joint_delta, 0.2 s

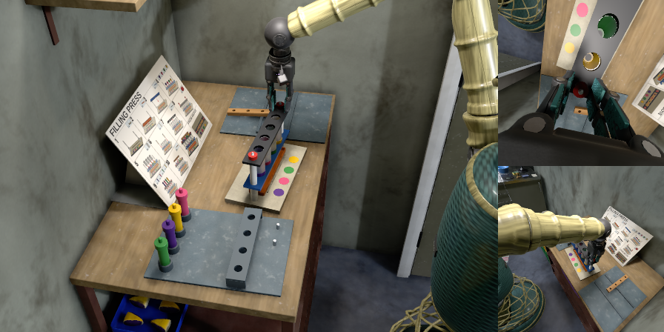R joints 163 21 5 103 -24 -63 -80, 682 -341 195, -1 0 -100, 100 1 -1, 34. Torso joints 476. Camera 405 997 1140, 21 -72 -66, -97 -25 -3

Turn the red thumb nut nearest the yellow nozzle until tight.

R501501500501501502501500
